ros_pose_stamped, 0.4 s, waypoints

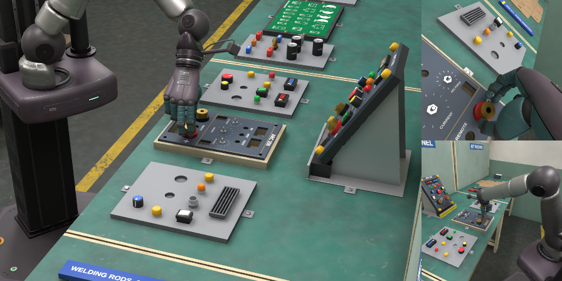R 524 165 52, 0 0 -100, 69 -72 0, 33, tips 15 22 124, 23 71 126, 6 71 126, -10 41 63, -22 40 57. Base. Camera 1744 -599 870, -71 48 -51, 56 83 0
pose: {position: {x: 0.5240, y: 0.1645, z: 0.0516}, orientation: {x: -0.927, y: -0.374, z: 0.001, w: 0.002}}
gripper: {position: 0.0334}
thumb: {thumb_x: 0.0152, thumb_y: 0.0225, thumb_z: 0.1244}
index: {index_x: 0.0235, index_y: 0.0705, index_z: 0.1257}
middle: {middle_x: 0.0065, middle_y: 0.0712, middle_z: 0.1258}
ring: {ring_x: -0.0098, ring_y: 0.0412, ring_z: 0.0632}
little: {little_x: -0.0220, little_y: 0.0401, little_z: 0.0572}
base: {forward: 0.0000, left: 0.0000, turn_left: 0.000}

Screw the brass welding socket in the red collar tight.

pose: {position: {x: 0.5228, y: 0.1668, z: 0.0502}, orientation: {x: -0.709, y: -0.705, z: 0.001, w: 0.002}}
gripper: {position: 0.0335}
thumb: {thumb_x: 0.0146, thumb_y: 0.0219, thumb_z: 0.1244}
index: {index_x: 0.0235, index_y: 0.0706, index_z: 0.1257}
middle: {middle_x: 0.0065, middle_y: 0.0720, middle_z: 0.1258}
ring: {ring_x: -0.0098, ring_y: 0.0402, ring_z: 0.0653}
little: {little_x: -0.0209, little_y: 0.0399, little_z: 0.0588}
base: {forward: 0.0002, left: 0.0001, turn_left: 0.000}
